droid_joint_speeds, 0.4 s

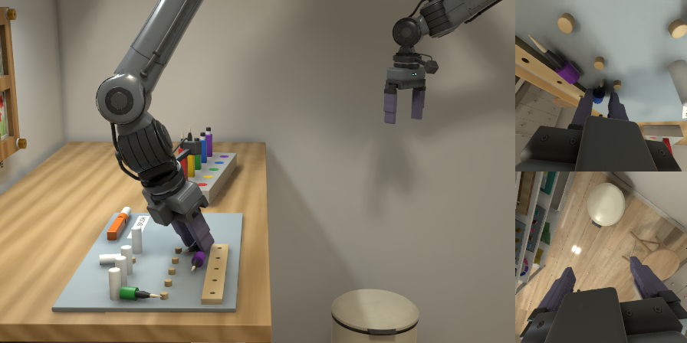R joints -58 12 -4 122 -8 -63 29, 81 -250 139, 0 0 -100, -17 -99 0, 94. L joints -19 52 -28 44 -53 25 132, 46 513 30, -2 -50 -86, 100 -4 0, 29. Torso joints 696. Base. Camera -761 1309 437, 63 -74 -25, -76 -65 0

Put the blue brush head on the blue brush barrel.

[0.00, 0.00, 0.00, 0.00, 0.00, 0.00, 0.00, 0.00, 0.00, 0.00, 0.00, 0.00, 0.00, 0.00, 0.00, 0.87, 0.000, 0.000, 0.000, 0.000]
